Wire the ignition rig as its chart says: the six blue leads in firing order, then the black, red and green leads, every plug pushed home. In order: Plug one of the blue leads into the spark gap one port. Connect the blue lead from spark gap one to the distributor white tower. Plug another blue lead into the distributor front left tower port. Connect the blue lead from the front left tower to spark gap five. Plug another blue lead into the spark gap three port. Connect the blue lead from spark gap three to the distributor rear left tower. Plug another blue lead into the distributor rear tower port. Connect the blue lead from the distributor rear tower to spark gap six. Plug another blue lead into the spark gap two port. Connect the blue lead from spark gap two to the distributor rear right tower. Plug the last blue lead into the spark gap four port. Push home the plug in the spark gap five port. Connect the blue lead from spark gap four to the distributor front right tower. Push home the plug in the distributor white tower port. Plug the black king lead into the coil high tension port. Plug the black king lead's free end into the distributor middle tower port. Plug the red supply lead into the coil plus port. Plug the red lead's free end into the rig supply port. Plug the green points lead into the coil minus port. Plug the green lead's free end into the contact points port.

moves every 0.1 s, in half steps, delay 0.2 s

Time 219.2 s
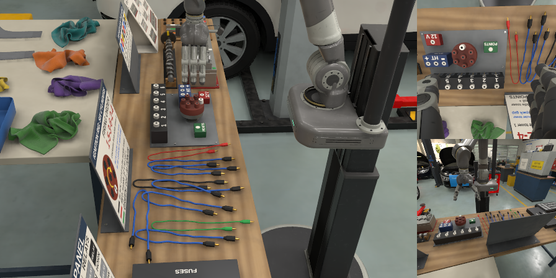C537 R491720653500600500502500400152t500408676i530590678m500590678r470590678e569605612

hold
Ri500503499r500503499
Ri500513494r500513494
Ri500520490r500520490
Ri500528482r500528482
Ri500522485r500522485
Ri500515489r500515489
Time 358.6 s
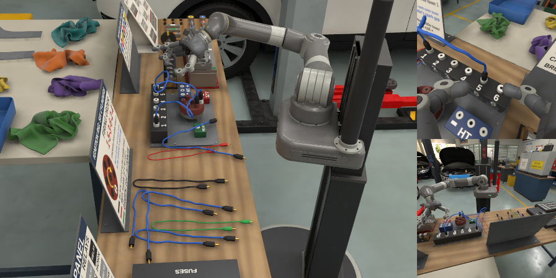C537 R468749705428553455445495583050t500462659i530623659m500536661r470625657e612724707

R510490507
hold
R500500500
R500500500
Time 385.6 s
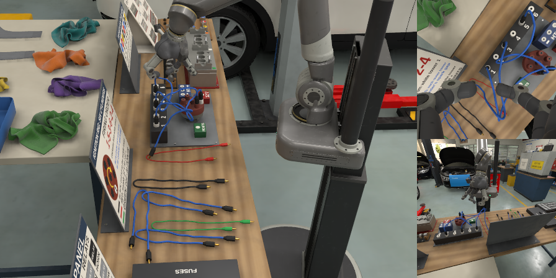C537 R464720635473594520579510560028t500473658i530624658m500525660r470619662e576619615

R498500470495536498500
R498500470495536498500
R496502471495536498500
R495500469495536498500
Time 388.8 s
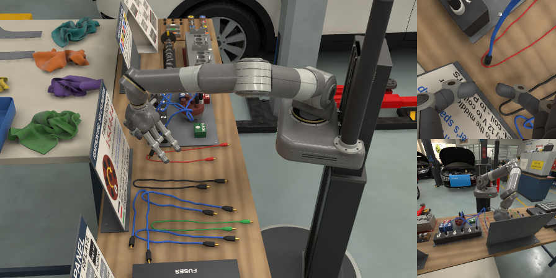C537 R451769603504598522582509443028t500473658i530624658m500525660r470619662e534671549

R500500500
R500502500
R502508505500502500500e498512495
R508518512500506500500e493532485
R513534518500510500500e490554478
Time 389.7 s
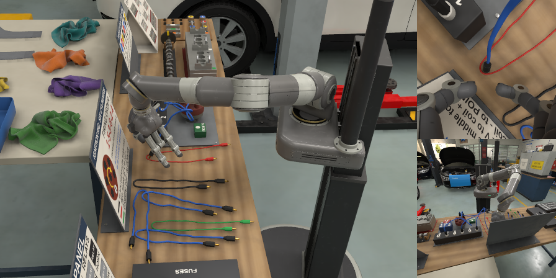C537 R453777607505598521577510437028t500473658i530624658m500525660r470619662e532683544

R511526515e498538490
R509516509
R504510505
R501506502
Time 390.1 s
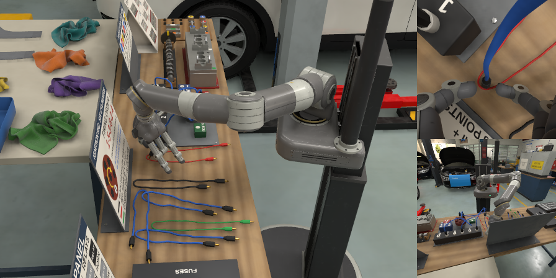C537 R456785612507597522574510433028t500473658i530624658m500525660r470619662e530695541

R501502502
hold
hold
Rt500502500m500498500
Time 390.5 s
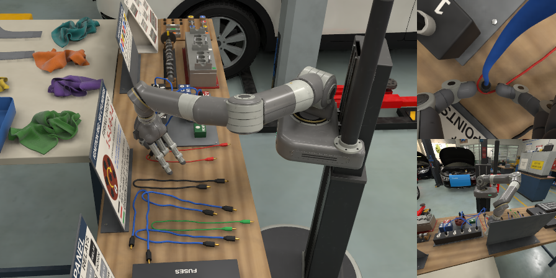C537 R456787612507597522574510433028t500473658i530624658m500525660r470619662e530696541

Rt500505500m500495500
Rt500505500
Rt500504500m500495500
Rt500503500m500495500
Rt500503500m500495500
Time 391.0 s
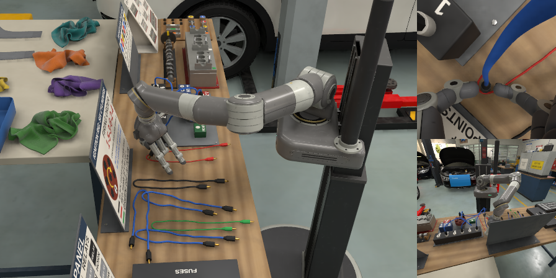C537 R456786612506597522574510433020t500477658i530624658m500520660r470619662e530696541

Rt500503500m500495500
Rt500504500m500495500
Rt500504500m500495500
Rt500503498i500499500m500494497r500505496
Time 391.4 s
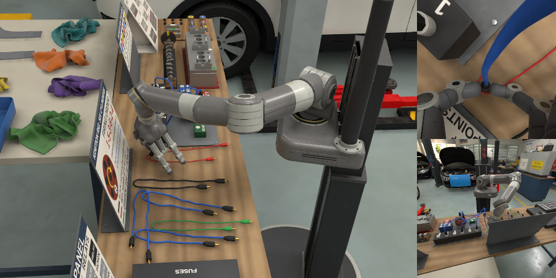C537 R456786612506597522574510433013t500479658i530624658m500515660r470619662e530696541

Rt500508494i500497503m500485491r500502498
Rt500514490i500493506m500478484r500498502
Ri500492506m500477484r500493505
R499496498t500516491i500491507m500475484r500493506
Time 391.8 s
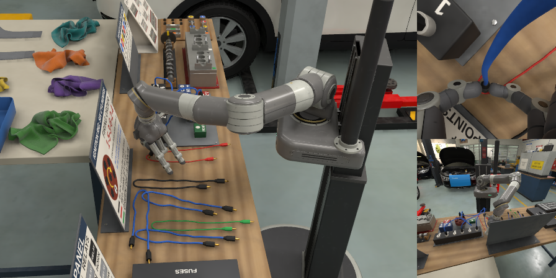C537 R456786612506597522574510433010t500481658i530620661m500514660r470620662e530696541

R498492496i500492506r500493505
R495488494t500512493i500492505m500480488r500492505
R494484492t500509495i500493504m500485491r500492505
R492480493t500507496m500487493r500492505
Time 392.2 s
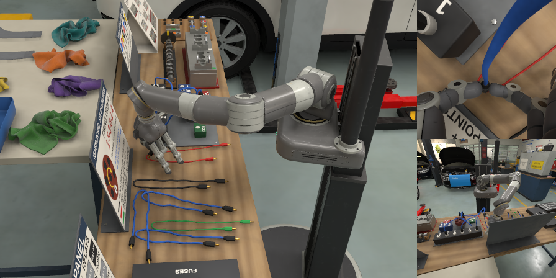C537 R456785612506597522574510433009t500481658i530611668m500514661r470611668e530696541

R492480493i500494503r500493504
R495486494i500493504
hold
Ri500495502r500498501
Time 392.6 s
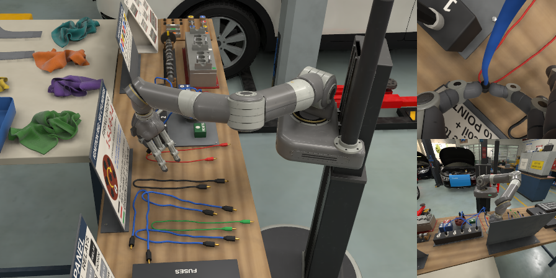C537 R455781610506597522574510433009t500481658i530604672m500514661r470602673e531694541

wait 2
Ri500497501r500498501
R501496502
R504484500499500503500
R508464499495498504500
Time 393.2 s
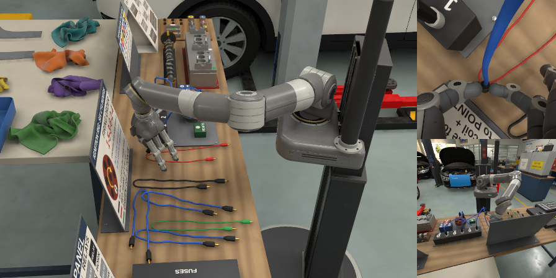C537 R454781609506597522574510433009t500481658i530597675m500514661r470599675e531694541

R514438496493496508500
R519420498491494509500
R523412496491492509500t500508495m500485491
R521412497490488507500t500510495m500483490
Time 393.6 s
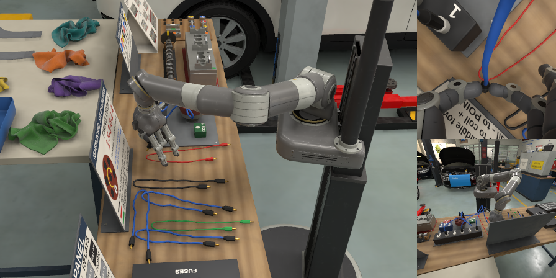C537 R456774609503598519574511434009t500481658i530595676m500514661r470598675e534687541

R518416501489480505500t500512494m500481488
R517420503491472504500t500513493m500478486
R517424503491466504500t500515492m500476484
R514426502491464504500t500516491m500475483
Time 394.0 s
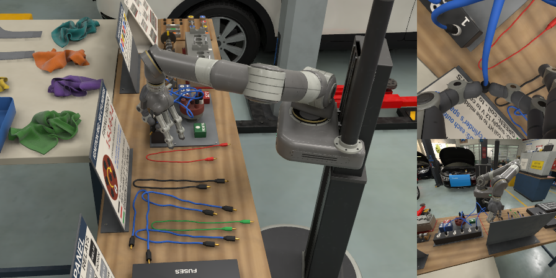C537 R460754608495599511580510441009t500481658i530595676m500514661r470598675e542669543

R514428502490466502500
R515428504491466500500m500474482r500499500
R514432507491464500500
R516442511491464500500
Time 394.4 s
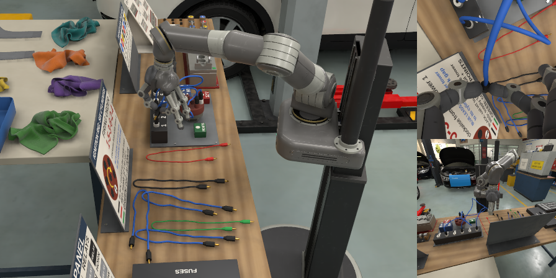C537 R464738609490599502593510464009t500481658i530595676m500514661r470598675e550652552

R520460520493464499500r500498501
R520476526497464499500
R522486530497464499500
R524490533499464498500
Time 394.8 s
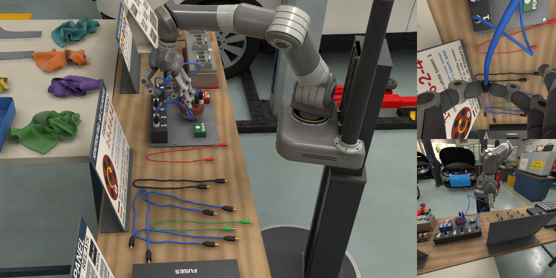C537 R467726611491599493599509490009t500481658i530595676m500514661r470597676e556639564

R525490537499464498500
R524490533498462496500
R524490533499464498500
R524490533499464498500
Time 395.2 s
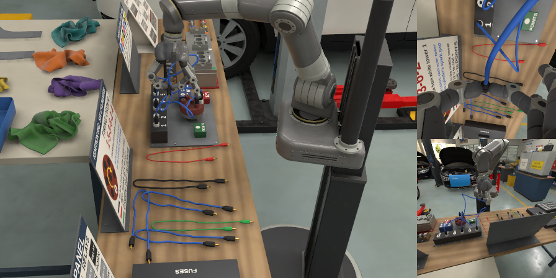C537 R473723618494599490598508518009t500481658i530595676m500514661r470595676e559632575

R525490532499464498500
R524490533499464498500
R524492533501462497500
R524490533501462497500
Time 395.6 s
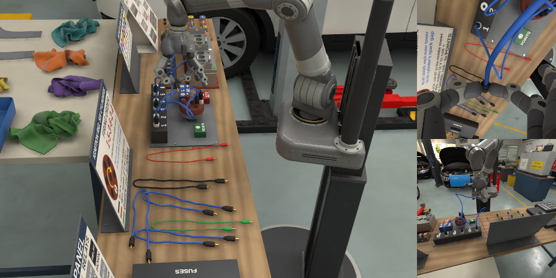C537 R478721626498599488589507545009t500481658i530595676m500514661r470595677e561627585

R524490533501464497500
R520492535502466499500
R515498537506466504500
R508502538508466507500
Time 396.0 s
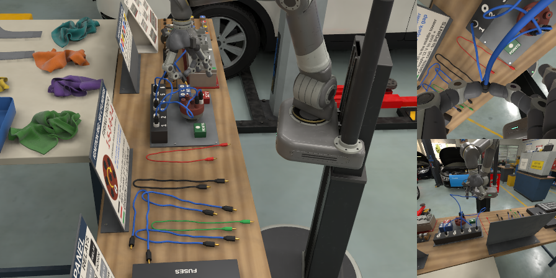C537 R483719633503599488572506569009t500481658i530595676m500514661r470595677e563624593

R503506540509468511500
R500510544513470514500
R498510545513472518500
R498510545511472519500
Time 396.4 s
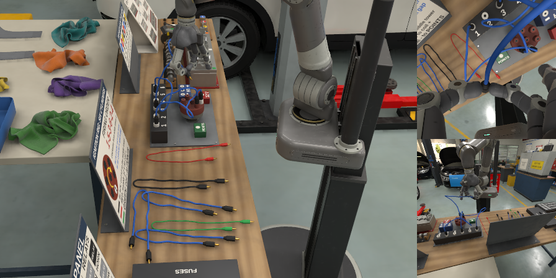C537 R485719642500600494552505585009t500481658i530595676m500514661r470595677e567622598

R498508545511470519500
R497510543511470519500
R498510545509470520500
R499510547506470519500
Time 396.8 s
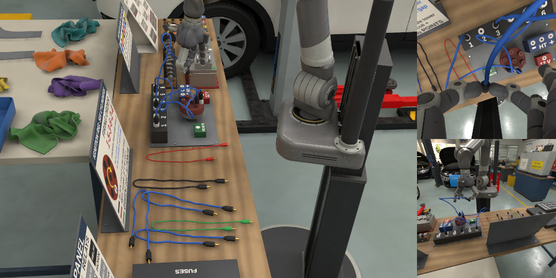C537 R484721652487599501530503595009t500481658i530595676m500514661r470595677e574620605

R499510547505470520500
R498514545504470523500
R500518539502470523500
R501526532500474524500
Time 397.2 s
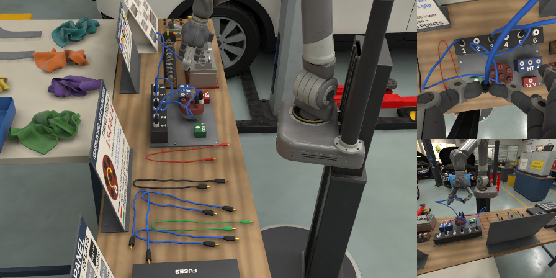C537 R484724662473596501507501600009t500481658i530595676m500514661r470595677e579618612

R501536522499478527500
R504542514499480527500
R508544507499482527500
R507546506496484526500
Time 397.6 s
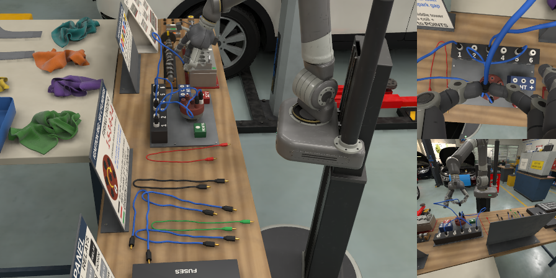C537 R483729668457590494486500599009t500481658i530595676m500514661r470595677e576619614

R507548506496484526500
R504552505494484527500
R506554504494486525500
R506554499494488520500
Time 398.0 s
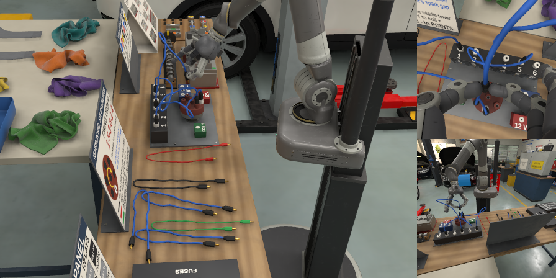C537 R484739670442580485472498596009t500481658i530595676m500514661r470595677e567621616

R506552493496492515500
R505548487
R504538485499500503500
R505526487t500517490m500474483r500499500e477514502
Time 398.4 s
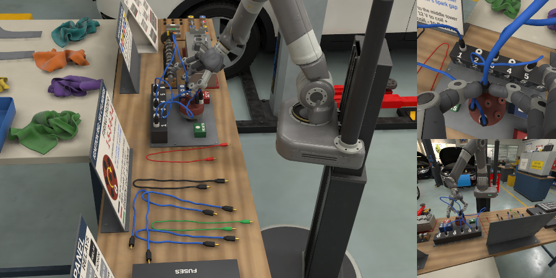C537 R485751669433570476464496593009t500481658i530595676m500514661r470595677e552628624

R506516493
hold
hold
hold
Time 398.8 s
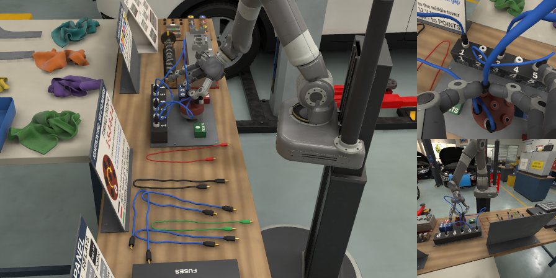C537 R486756667432569476464496593009t500482658i530595676m500514661r470594677e547630625

R503508503496498500500
R505514502491498500500
R504516505493500499500
R503512503
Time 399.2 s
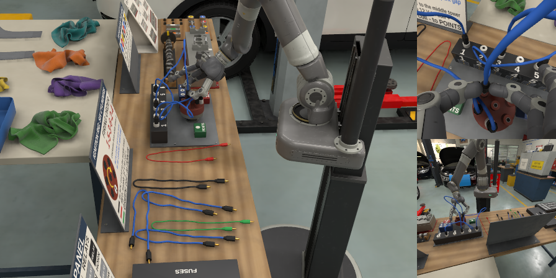C537 R486757667432569474463498593009t500482658i530595676m500514661r470594677e546631625

R504508500
hold
hold
hold
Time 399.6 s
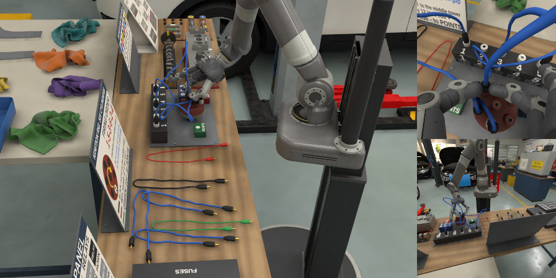C537 R486759667432568473463501593009t500482658i530595676m500514661r470594677e544632627

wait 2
R503506503
R503508503
R505512502
R505512502
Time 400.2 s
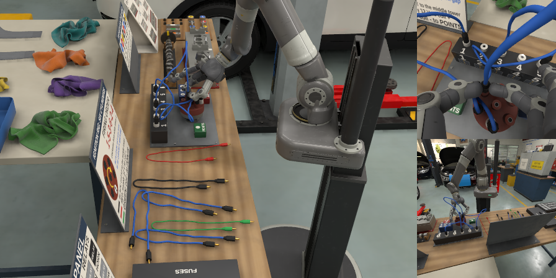C537 R486759667432568473463501593009t500482658i530595676m500514661r470594677e544633627

R503514501
R503514501
hold
hold
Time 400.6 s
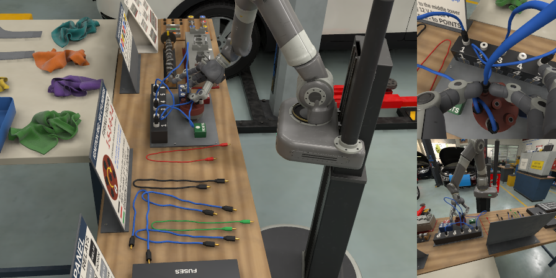C537 R486760667432568473464501593009t500482658i530595676m500514661r470594677e543634628

R501514502
R500520500
R500524500
R500526500
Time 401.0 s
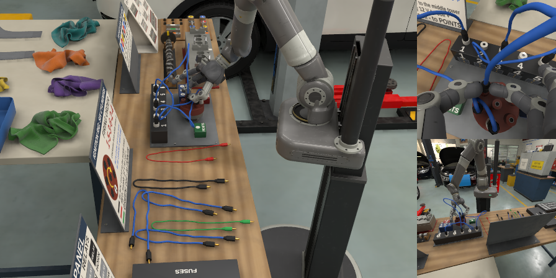C537 R486761667432568473464501593009t500482658i530595676m500514661r470594677e542634628

R503530501
R501534502
R500532500
hold
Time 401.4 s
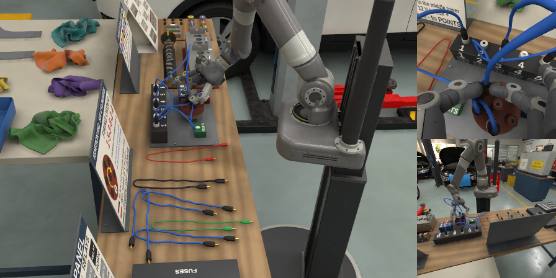C537 R486763667432568473464501593009t500482657i530595676m500514661r470594677e540635629

R500520500
R500514500
R500510500
R500506500
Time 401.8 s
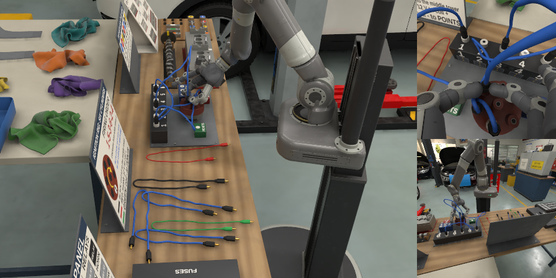C537 R486764667432568473464501593009t500482657i530595676m500514661r470594677e540636629

hold
hold
Rm500473482
Rt500511494i500506498m500481487r500506497
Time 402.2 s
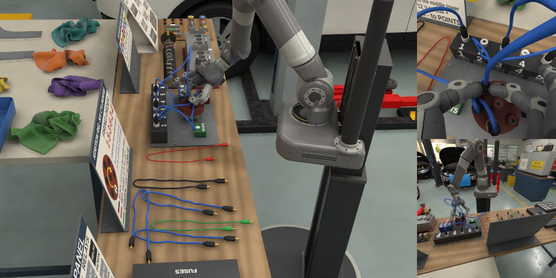C537 R486763667433569473463501593009t500482658i530595676m500514661r470594677e540635629

Rt500496499i500516491m500500496r500517491
Rt500483503i500525485m500518500r500528482
Rt500479504i500521486m500523501
Rt500478505i500515488m500523503r500515488
Rt500481502i500507494m500511501r500507494
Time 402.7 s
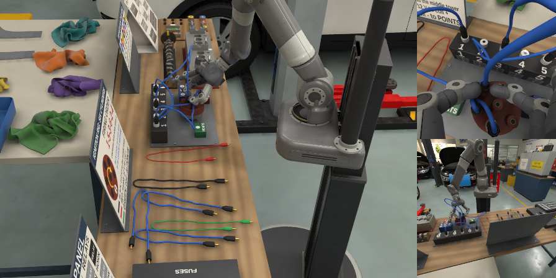C537 R486763667433569473463501593020t500477657i530614666m500520660r470614666e540635629

Rt500485501m500503500
R502500499t500490500
R503494501t500494500i500503497m500499500
R503490501t500498500
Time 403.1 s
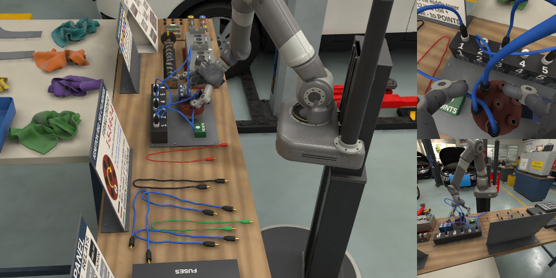C537 R486764667433569473463501593056t500457659i530623659m500536662r470624657e540636629

R508478503t500501500
R516466506t500503500i500503497
R526454510t500505499
R533444514t500507499
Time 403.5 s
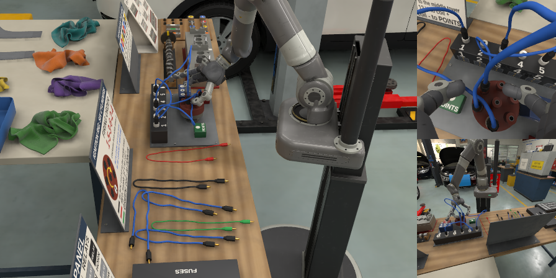C537 R487760668432568473463501593058t500455660i530622660m500536662r470624657e542634629

R540438517
R548434520
R554432522
R556432523
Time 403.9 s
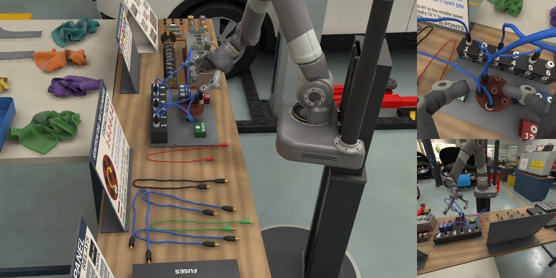C537 R496748671432568473464500593052t500461659i530622659m500536662r470624657e555627627

R546446519t500501500
R530464513
R512482508
hold
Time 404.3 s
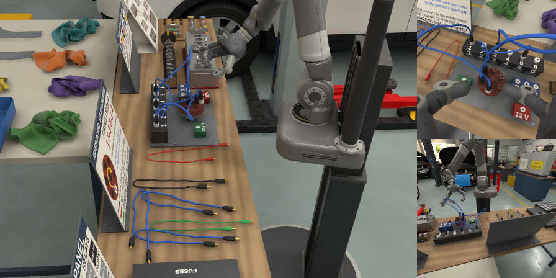C537 R507735675432568473464500593050t500462659i530622659m500536662r470624657e573621625

R500500500
hold
Rt500503499i500502498m500497499
R499488498501502497500t500511499m500489499
R501472497503504492500t500503500m500495499r500499501
